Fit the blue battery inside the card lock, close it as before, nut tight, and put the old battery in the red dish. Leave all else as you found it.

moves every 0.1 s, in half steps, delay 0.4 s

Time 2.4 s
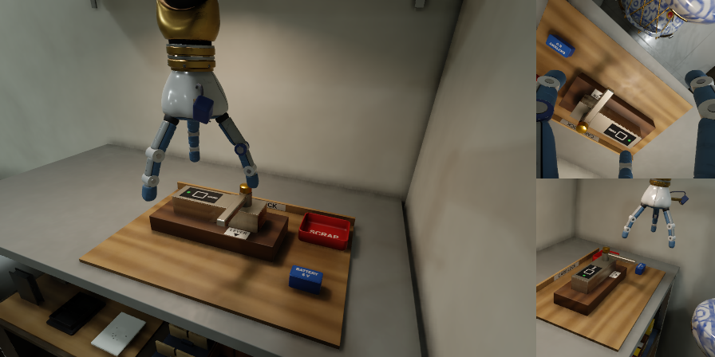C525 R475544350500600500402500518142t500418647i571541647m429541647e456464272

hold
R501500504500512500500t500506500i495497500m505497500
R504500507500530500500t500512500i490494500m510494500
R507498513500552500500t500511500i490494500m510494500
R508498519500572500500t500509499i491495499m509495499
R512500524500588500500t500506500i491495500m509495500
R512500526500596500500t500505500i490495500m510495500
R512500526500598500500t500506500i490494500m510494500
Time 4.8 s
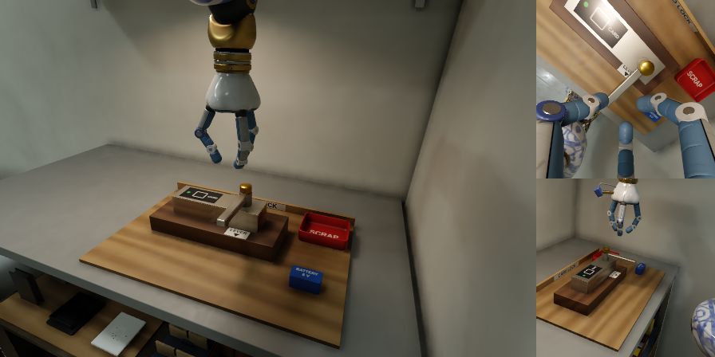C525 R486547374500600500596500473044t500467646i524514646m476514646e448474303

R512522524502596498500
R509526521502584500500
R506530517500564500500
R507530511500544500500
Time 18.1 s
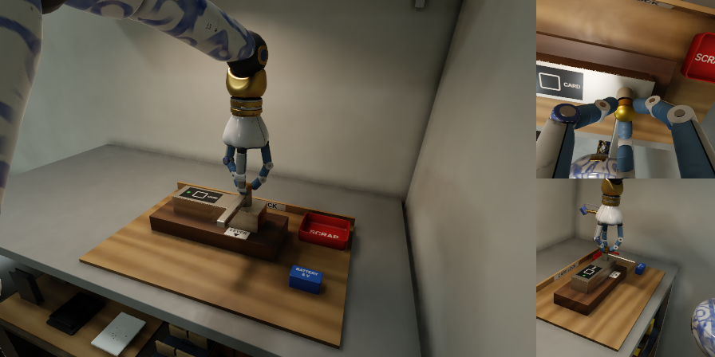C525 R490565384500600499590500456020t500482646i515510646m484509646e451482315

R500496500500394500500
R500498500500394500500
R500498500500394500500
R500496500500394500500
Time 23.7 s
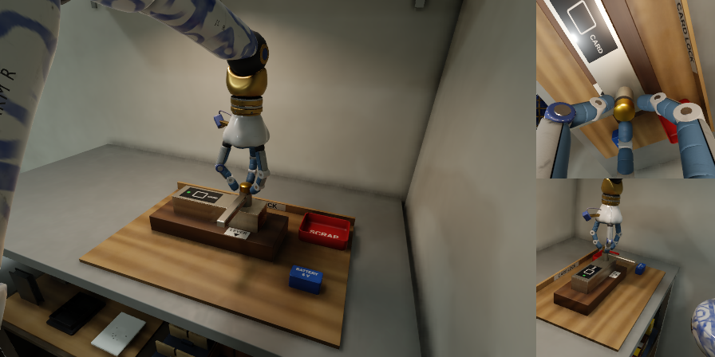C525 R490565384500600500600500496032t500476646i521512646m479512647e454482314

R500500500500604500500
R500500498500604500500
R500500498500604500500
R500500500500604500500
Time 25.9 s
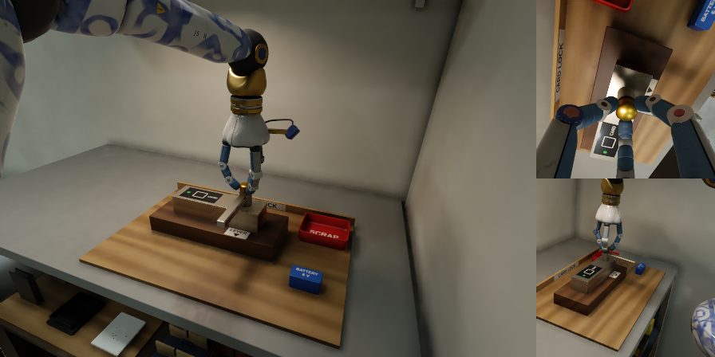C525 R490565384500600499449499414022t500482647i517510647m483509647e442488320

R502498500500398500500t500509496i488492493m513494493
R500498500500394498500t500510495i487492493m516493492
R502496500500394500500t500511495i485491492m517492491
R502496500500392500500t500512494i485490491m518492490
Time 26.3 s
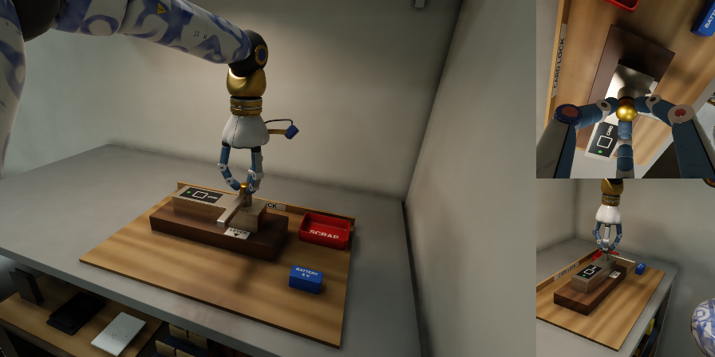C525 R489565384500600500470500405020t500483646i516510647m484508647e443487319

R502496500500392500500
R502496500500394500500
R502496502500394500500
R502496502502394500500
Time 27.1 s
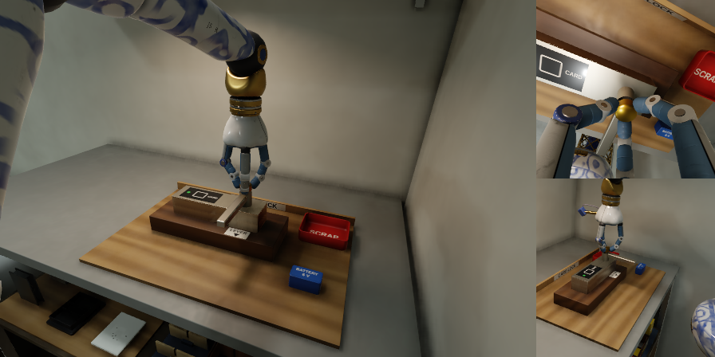C525 R489565384500600499597499476020t500483646i515509646m484508646e453482314

R500496502500394500500
R500496502500394502500
R500496502500394502500
R500496502500394500500
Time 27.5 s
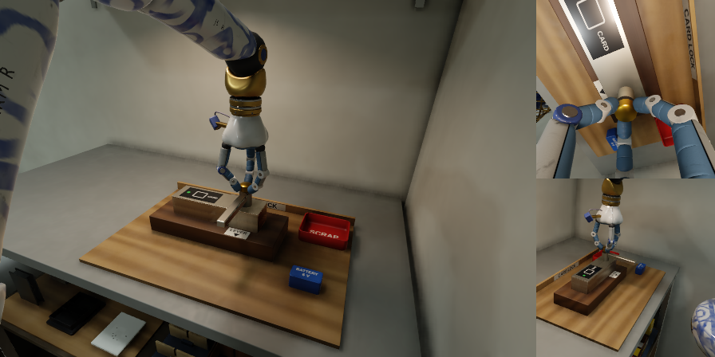C525 R489565384500600499584500554020t500483646i516509646m484508646e458480313

R498496502500394500500e511498495
R498496502500394500500
R498496500500394500500
R500496500500394502500
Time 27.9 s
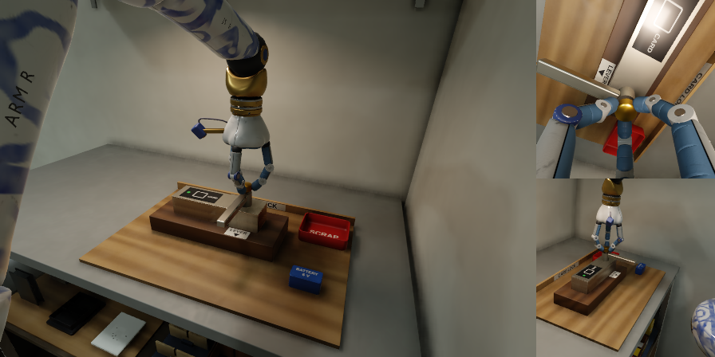C525 R490565384500600500519500598020t500482646i516509646m485507646e462480311

R498496500500394500500
R498496500500394500500
R498496500498394500500
R498496500498394500500
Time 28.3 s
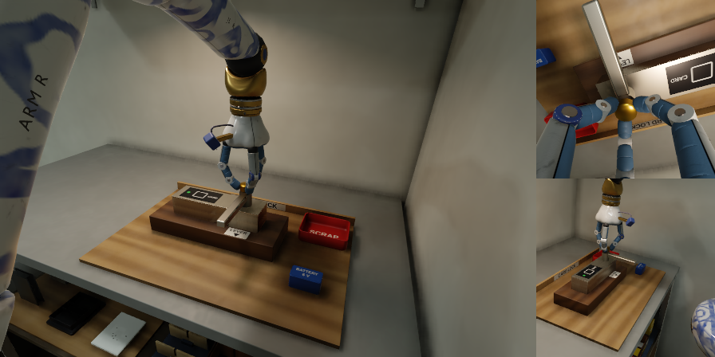C525 R490565384500600500442500581020t500482646i516509646m485508646e465479310

R500496500500394500500
R500496500500394500500
R500496498500394500500
R500496498500394500500
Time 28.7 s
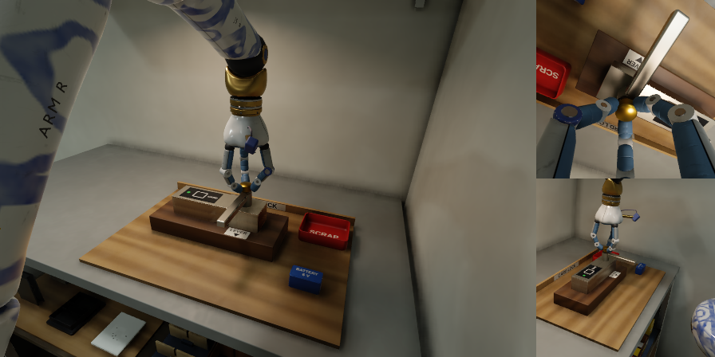C525 R489565384500600499400500504020t500482646i516509646m485508646e469479309

R500496500500394500500
R500498500498402500500
R500498500498440500500
R500494498500480500500
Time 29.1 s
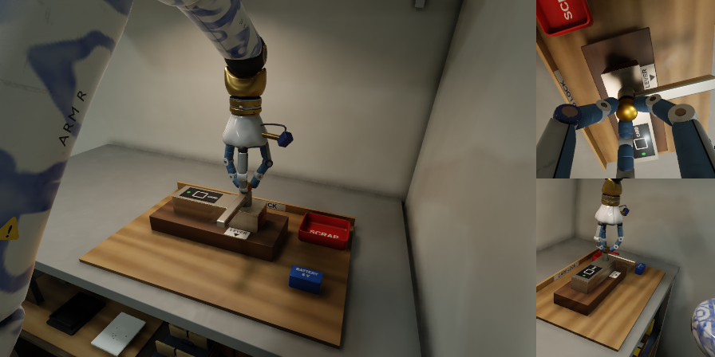C525 R489565384500600500422500438019t500483646i517509646m485508646e474479307

Rt500510496i485494493m514494493
Rt500508497i488495495m511495495
R502500500500500500500
Ri487494494
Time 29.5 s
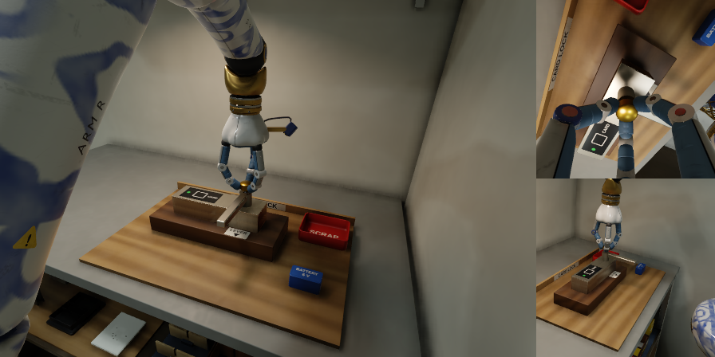C525 R489564384500600499468499405019t500483646i517509646m486509646e476480307

hold
R500496500
R500484500
R501470496500504500500
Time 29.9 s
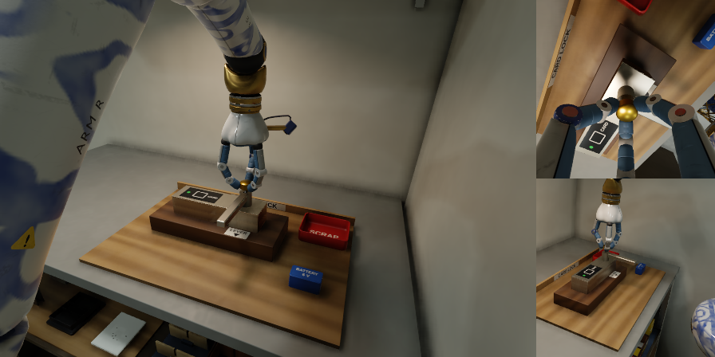C525 R489564384500600500469500405020t500483646i517509647m485509646e476480307

R506466480500516500500
R512474462500530500500
R518498443500546500500t500509496i485493493m513494493
R521522430500558500500t500508496i487494493m512495494
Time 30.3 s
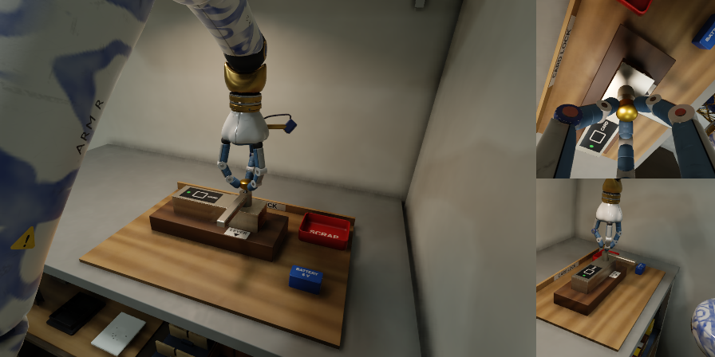C525 R489562384500600500468500405020t500483646i517510647m485509647e476479306

R522538425500562500500i486494493m513494494
R522548425500562500500t500509495i485493492m514493493
R522556425500560500500t500511495i483492491m516492492
R522560427498560500500t500511495i483491491m517492491
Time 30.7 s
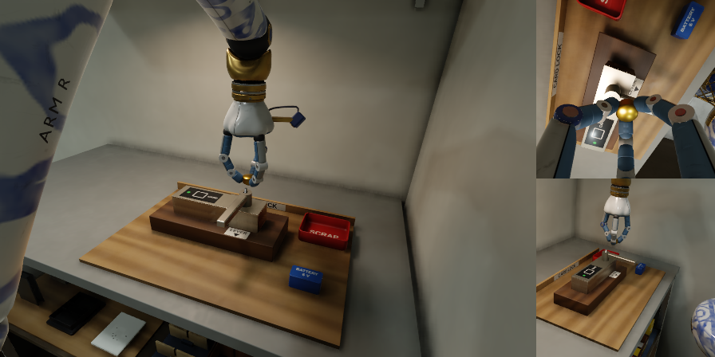C525 R492559374500600500443500418020t500483646i517510647m485509646e473473297

R521564430498558500500
R520568434500556500500
R517568441500548500500
R516566451500540500500
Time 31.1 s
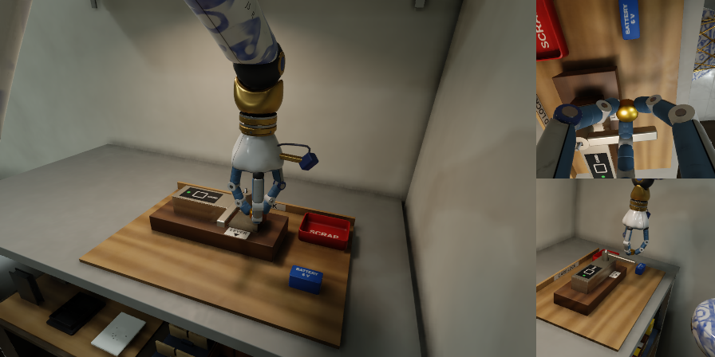C525 R497571358500600500412500453019t500484646i516510646m485509646e471470290

R511556469500526500500
R504544483500512500500
R501530494
R500518500500502498500t500508496i485493492m515494492
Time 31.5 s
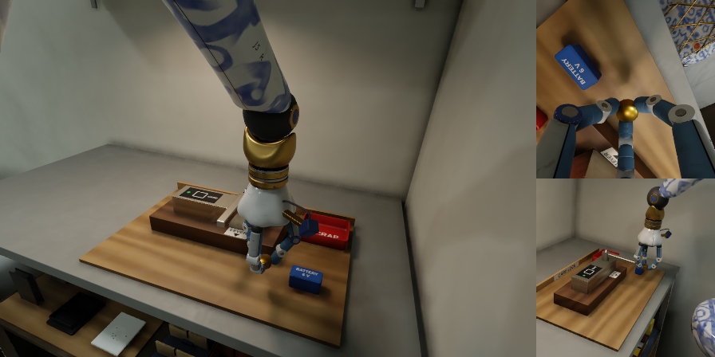C525 R501586344500600500400500491019t500484646i516510646m485509646e473470289

Rt500507497i486494494m513495494
R500500500i487494494m512495494
Rt500507497
hold
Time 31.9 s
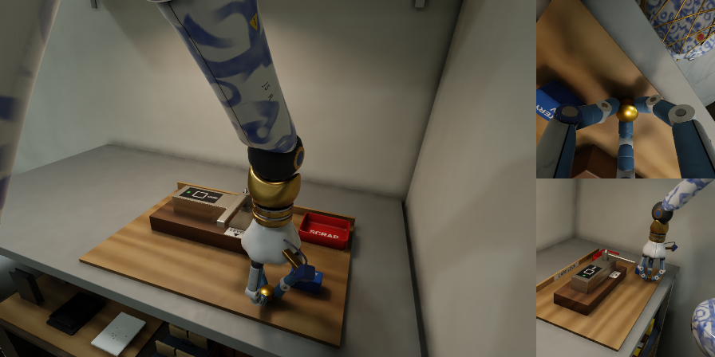C525 R502595341500600500400500501019t500484646i516510646m485509646e475472293

hold
hold
R500500500
R500502502
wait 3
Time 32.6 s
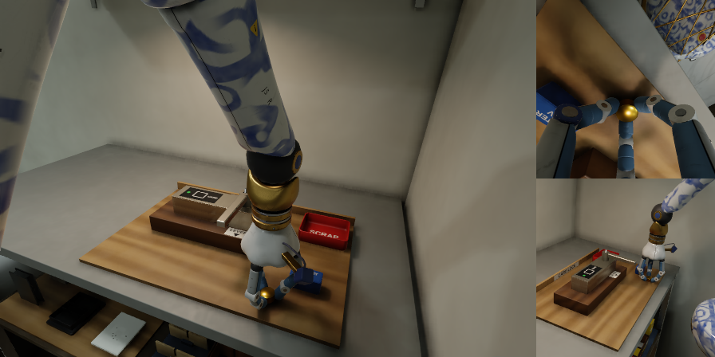C525 R502595341501600500400501501020t500483646i516510646m485509646e475472293

R500502500t500503498i493497497m506497497
Rt500499500i499500500m501500500e495502505
Ri501501500m499501500
Rt500499500i501501500m499501500
Rt500498500i502501500m498501500
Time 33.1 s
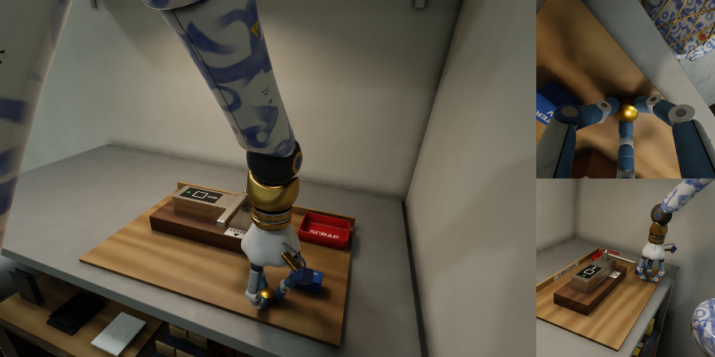C525 R503596341501600500400501501020t500483646i516510646m485509646e475472293

R500494500t500497500i502501500m498501500
R500476500t500492500i507504500m492504500
R498454502500502500500t500489501i508504500m490505500
R494430518500510500500
